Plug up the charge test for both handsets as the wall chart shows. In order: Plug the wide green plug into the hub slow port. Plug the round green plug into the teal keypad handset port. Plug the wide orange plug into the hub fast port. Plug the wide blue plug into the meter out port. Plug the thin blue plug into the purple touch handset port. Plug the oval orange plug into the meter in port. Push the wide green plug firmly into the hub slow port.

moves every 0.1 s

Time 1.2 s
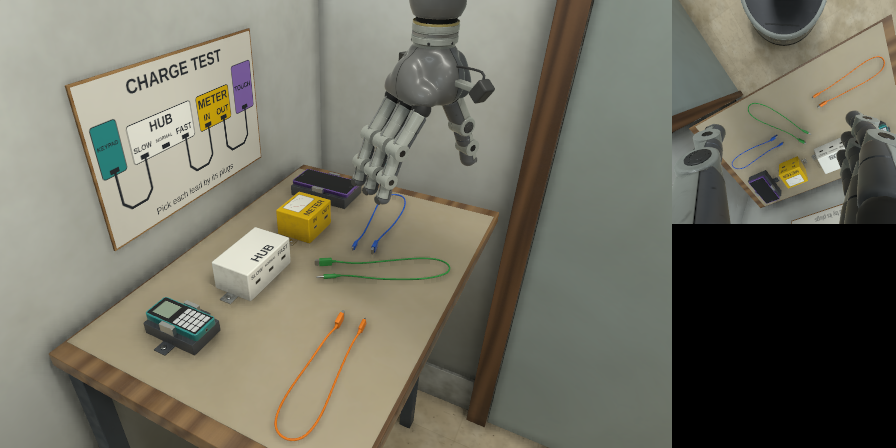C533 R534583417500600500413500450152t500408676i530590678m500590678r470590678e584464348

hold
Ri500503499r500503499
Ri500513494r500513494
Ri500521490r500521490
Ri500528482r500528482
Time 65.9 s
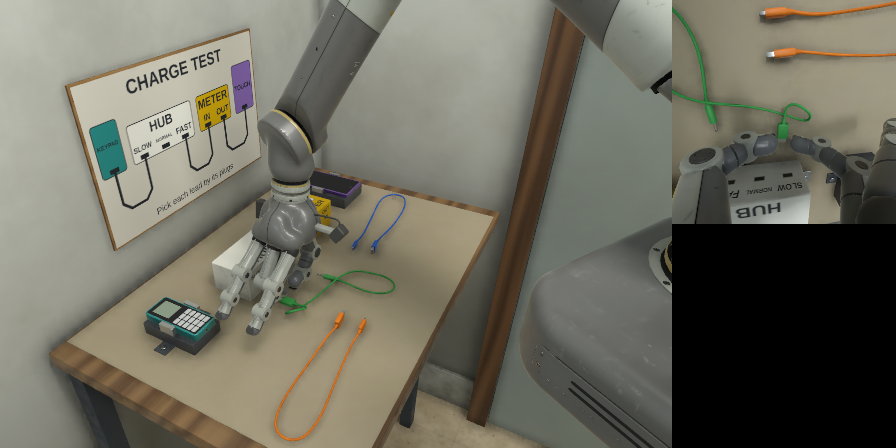C533 R481641416493599488447486416014t500480658i530624657m500518661r470625657e537492396

hold
hold
R504506497500498500500
R507512494500497500500
R505512496
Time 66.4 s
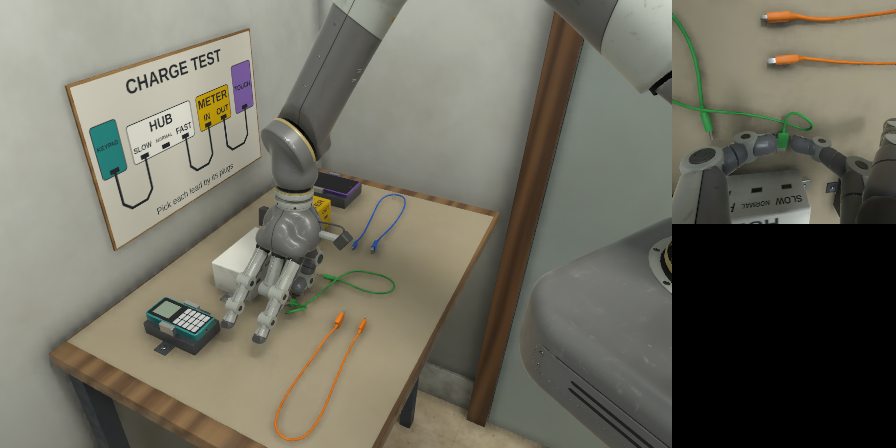C533 R483644414493599488449486415014t500480658i530624657m500518661r470625657e536493397

R502509499
R500506500
R500504500
R500502500
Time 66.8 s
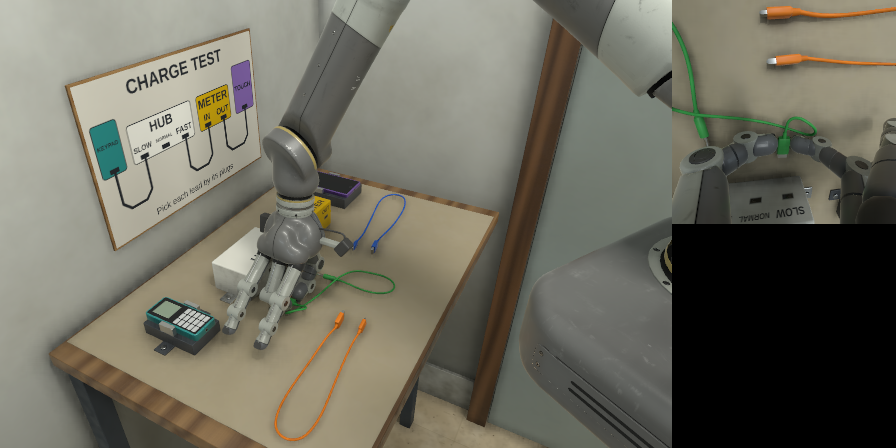C533 R483646414493599488449486415014t500480658i530624657m500518661r470625657e536495398

hold
Rt500504500m500495500
hold
Rt500504500m500494499
Rt500499500m500499499
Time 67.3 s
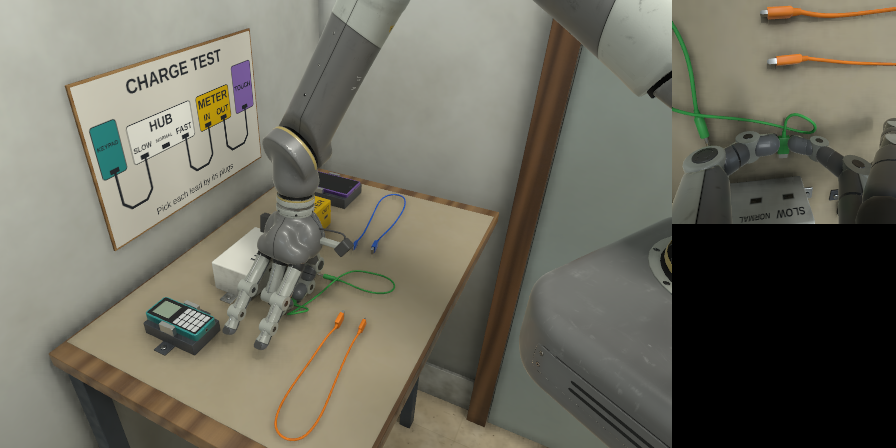C533 R483646414493599488449486415009t500483658i530624657m500515661r470625657e536495398

Rt500502498i500498501m500494496r500498502
Ri500497503m500494497r500496503
Rt500503498i500496504r500496504
R500498500t500504498i500495504m500494497r500495504
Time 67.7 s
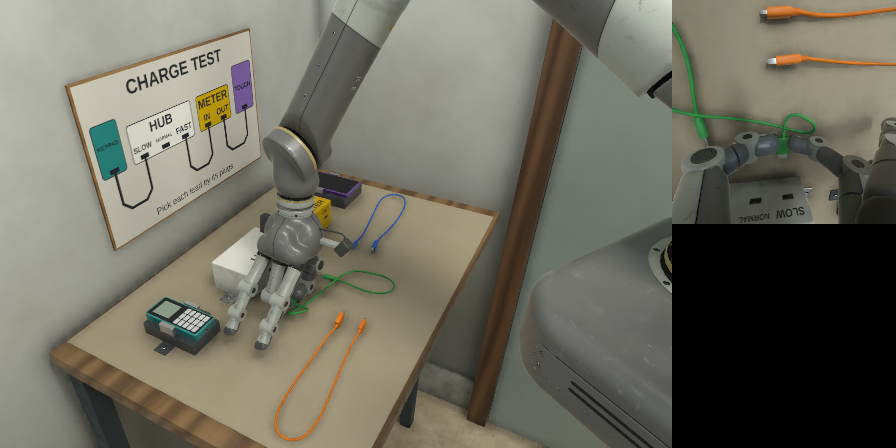C533 R483647414493599488449486415009t500482658i530622659m500514660r470622659e536495398

R500495500i500497502m500493496r500496504
R500491500t500505498i500498501m500492496r500494505
R501490500i500496503m500491496r500495504
R501490500t500506497i500495504m500491495r500497502
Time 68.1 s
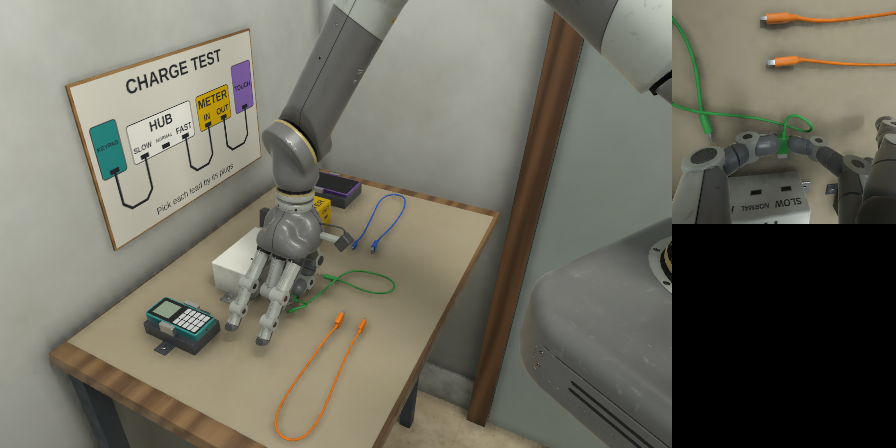C533 R483644414493599488449486415008t500482658i530618662m500514660r470617663e537493397

R500492501i500495504m500490495r500498501e502494497
R499495501t500507496i500496503m500489494r500497502e500497498
R500499500499500500500e500500499
R500500500t500508496i500497502m500487493r500497502
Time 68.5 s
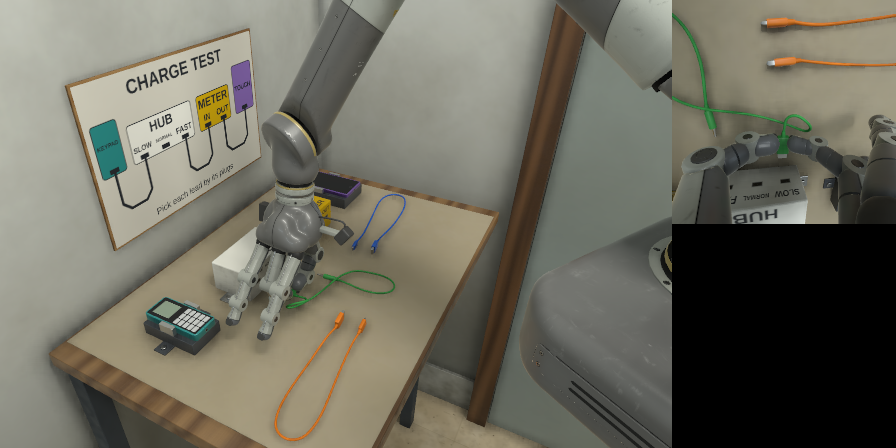C533 R483641414493599488449486415008t500482658i530613667m500514660r470613666e537491396

hold
Rt500509495i500497502m500486492r500497502
hold
R499498500t500510494i500497501m500484491r500497502
R497495501501499500500
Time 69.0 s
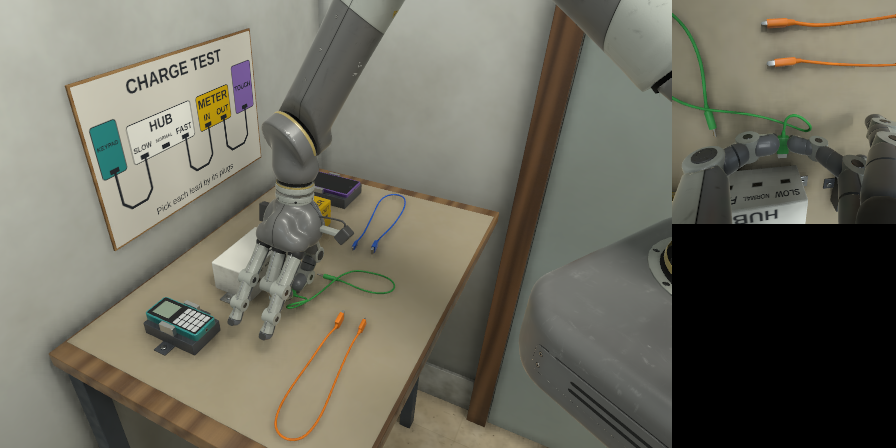C533 R483641414493599487449485415008t500482658i530610669m500514661r470610668e537491396

R492494502t500511494i500498501m500483490r500497502
R487497504502498499500
R487501504502498498500t500512493i500498502m500481489r500497502
R490502504
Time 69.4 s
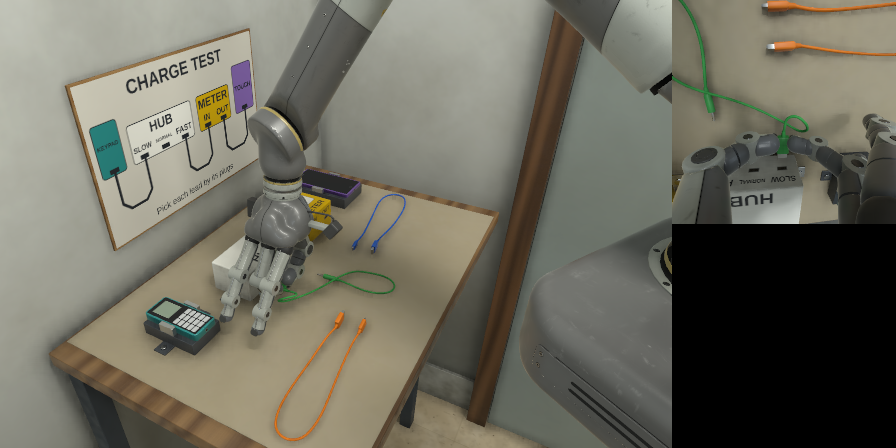C533 R478640416495599490451488414008t500482658i530607670m500514661r470607670e534492394

R495501502t500513493i500497502m500480488r500497501
R499500502
Rt500514492i500497501m500479487r500498501
R500500500t500514491i500497501m500478486r500498501
hold
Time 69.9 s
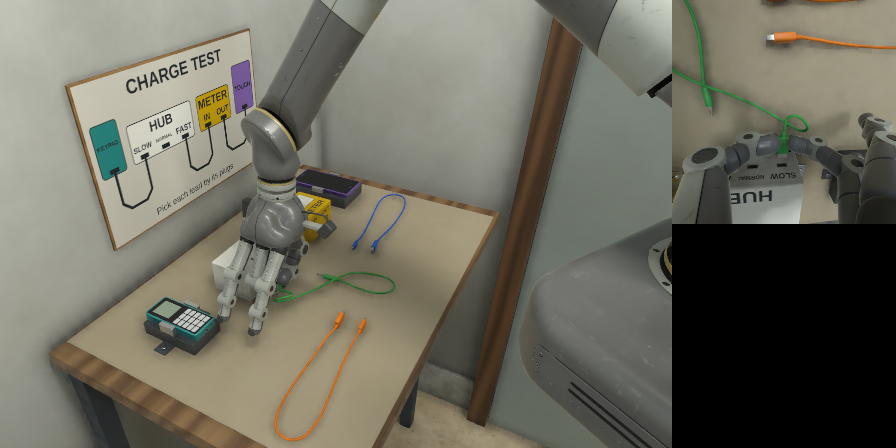C533 R477640416495599490451488414008t500483658i530602672m500514661r470602672e533493394

Rt500515491i500498501m500476485r500497501
hold
Rt500515490i500497502m500475483r500498501
Rt500516489r500498501
Ri500497502m500474482r500498502
hold
Rt500517489i500497501m500473481r500497502
hold
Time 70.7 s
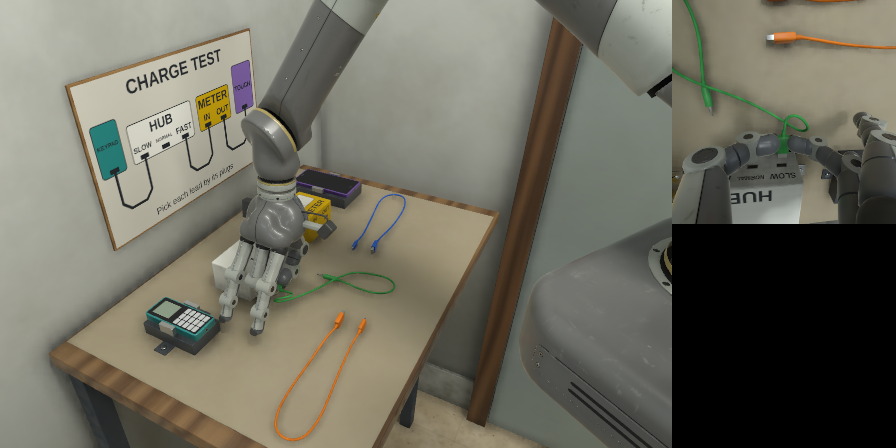C533 R477640416495599490451489414008t500483658i530598675m500514661r470598675e533493394

R498500501t500518488i500498501m500472480r500497501
R496499503500499501500
R495499503
R496500503
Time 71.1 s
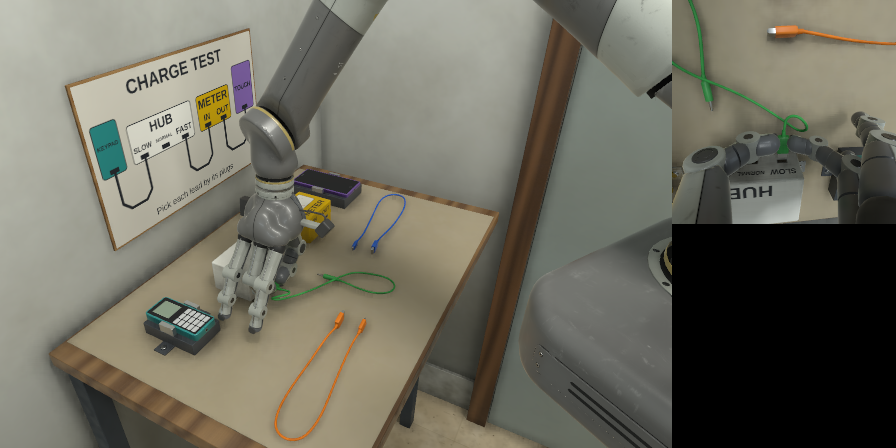C533 R475640417494599490452488413008t500483659i530596676m500514661r470595676e533494394

R497500501
R498500501
hold
R499500501i500499500r500499500
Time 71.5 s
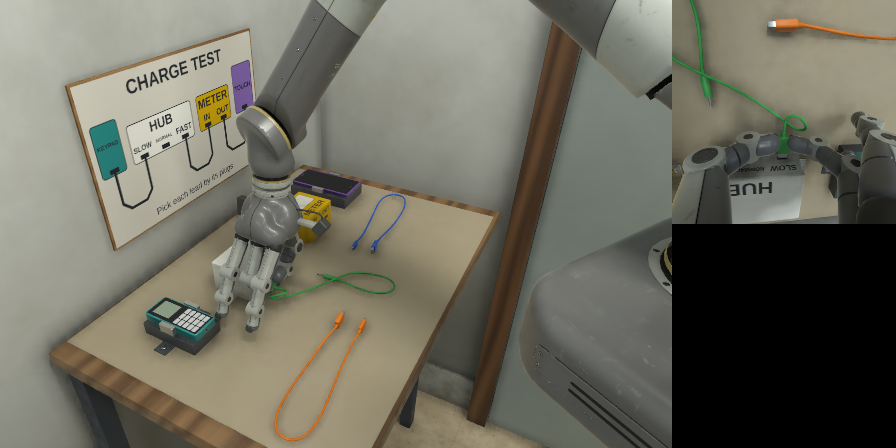C533 R474640418494599490452488413008t500483659i530596676m500514661r470595676e533495394

R498500501
R498500501
R498500501
R498500501
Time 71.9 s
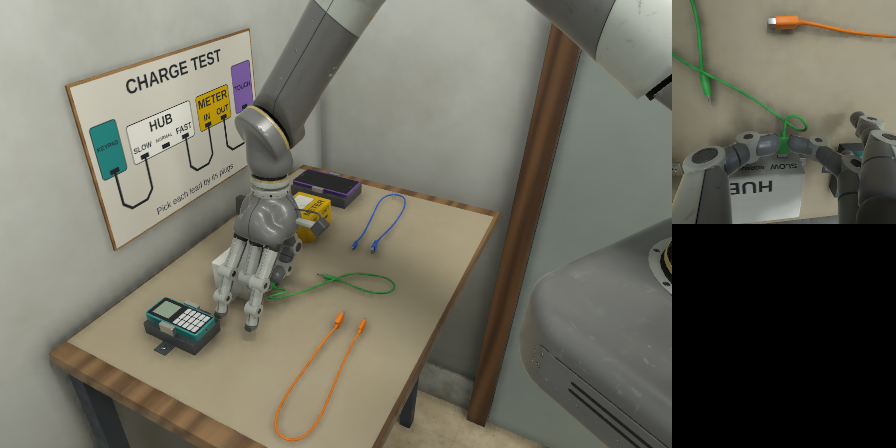C533 R474640418494599490452488413008t500483659i530595676m500514661r470594676e532495394

R497500502
R497500502
R496499502
R496499502500500500500
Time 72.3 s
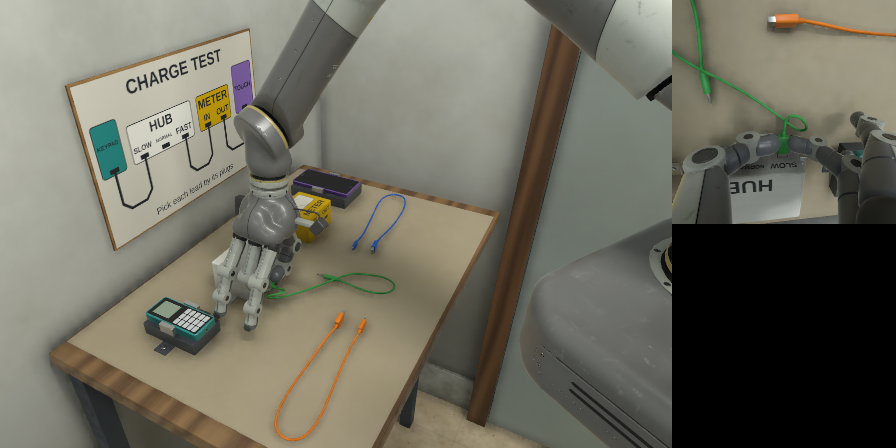C533 R473640418494599489452488413008t500483659i530595676m500514661r470594676e532495394

R495500503
R495500503
R495499503
hold
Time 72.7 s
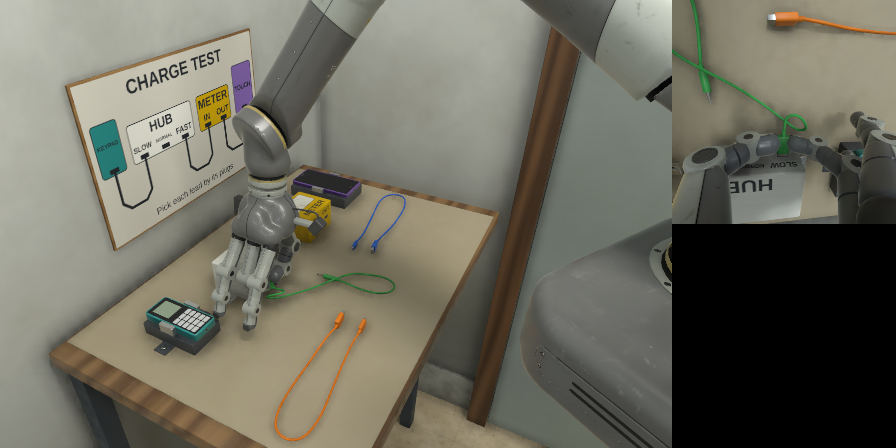C533 R473640419495599489452488413008t500483659i530595676m500514661r470594676e532496395

hold
R498499501
R500499500t500514491m500478486
R501499500t500505497m500492496
Rt500499500m500501500
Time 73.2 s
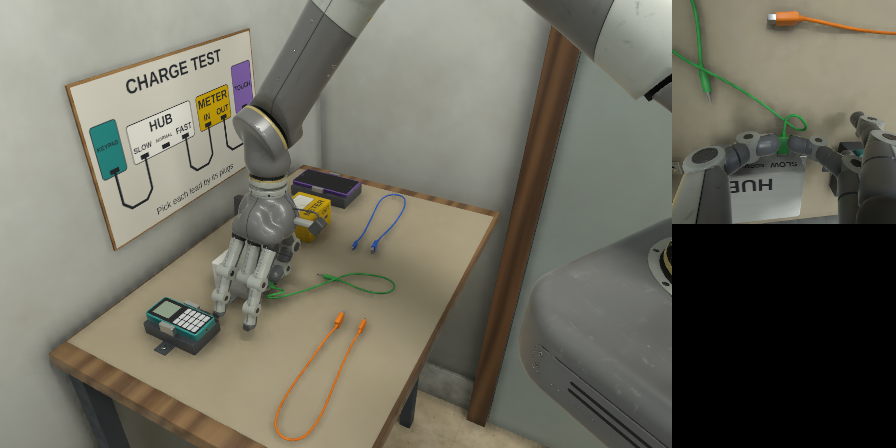C533 R473640419494599490452488413008t500483659i530595676m500514661r470594676e532495394

Rt500498500m500502500
Rt500496500m500504500
Rt500497500i500502499m500504500r500502499
Rt500499500i500515492r500514493
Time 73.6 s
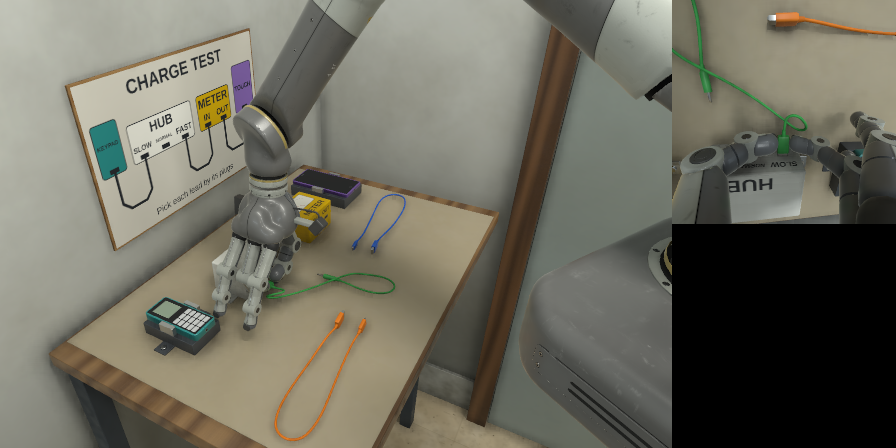C533 R473640419494599490452488413013t500480658i530595676m500517661r470594676e532495394

Ri500520489m500500499r500517491
R501500499r500521488
R503500497501496500500i500514490r500515491
R505500494502493499500i500509493r500517489
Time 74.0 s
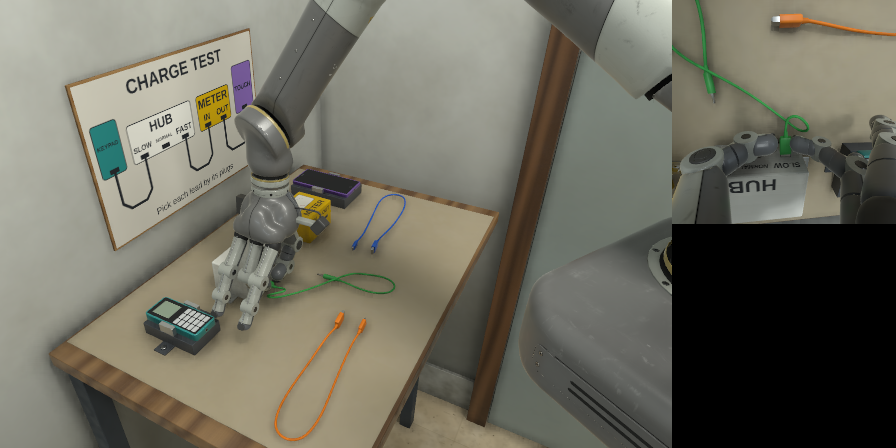C533 R474640420495599491453489412014t500480658i530615665m500517661r470605672e533495394

R507501490502491499500r500520485
R507502490502490499500r500522484
R504506495i500503498
R501509499501498499500i500503498r500504497
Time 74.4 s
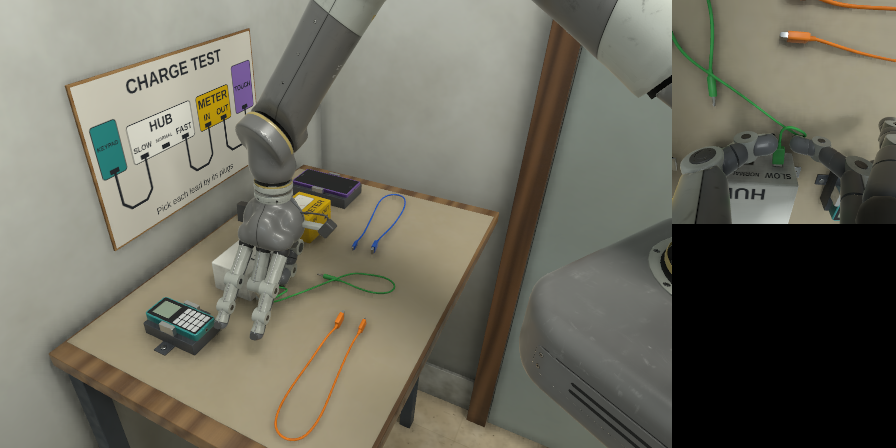C533 R476641416497600493462492408013t500480658i530622660m500517660r470625657e532494393

R501507500i500503498
hold
hold
Rt500504500m500495500
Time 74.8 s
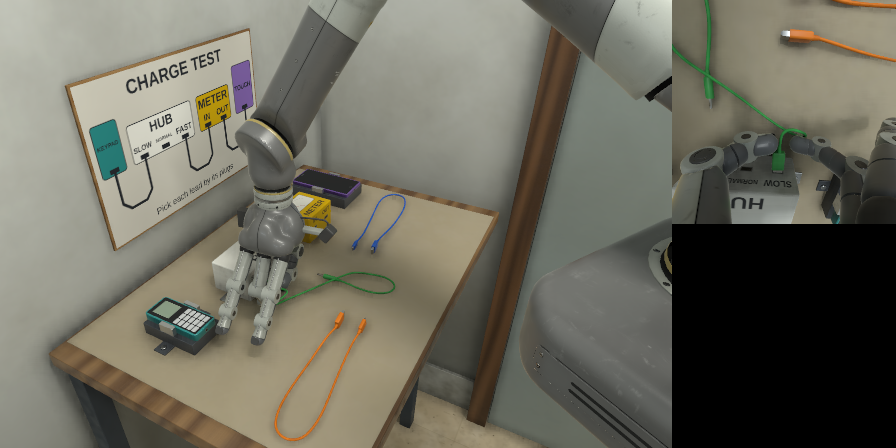C533 R477643416497600493463493407013t500480658i530623659m500517660r470624658e531495393

Rt500505500i500502498
Rm500495500
R500500500t500505499m500494499
Rm500494500
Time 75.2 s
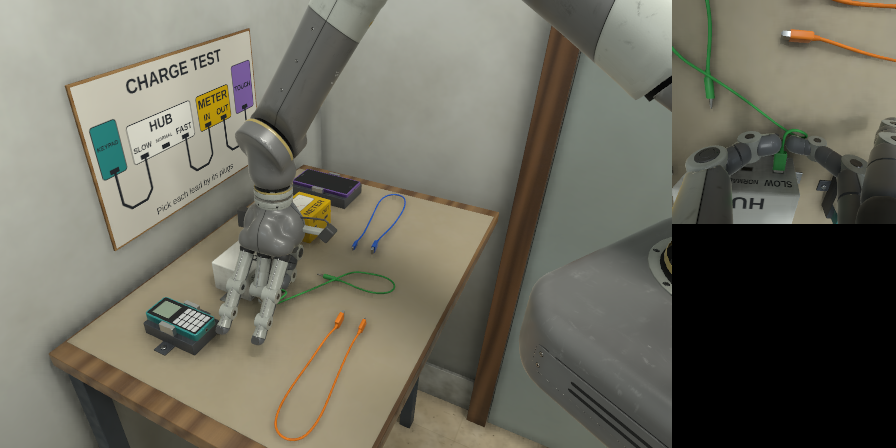C533 R477643417497600493463493407004t500485658i530622659m500512660r470624658e531495393

Rt500504500m500495500
Rt500499500m500495500
Rt500499499m500494499
Rt500501499m500496499
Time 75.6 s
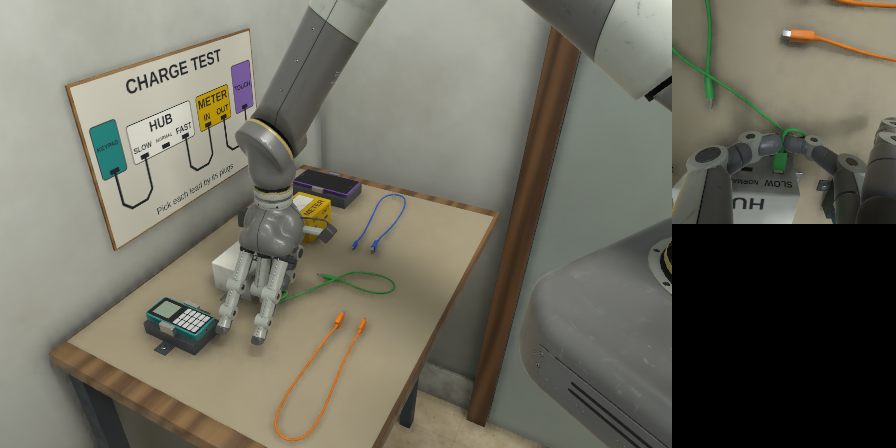C533 R477643416497600493463493407001t500484659i530622659m500508661r470624658e531495393

Rt500507496i500500499m500491494r500499501
Rt500511494i500496503m500487491r500494505
Rt500511494i500492506r500490508
Ri500493506
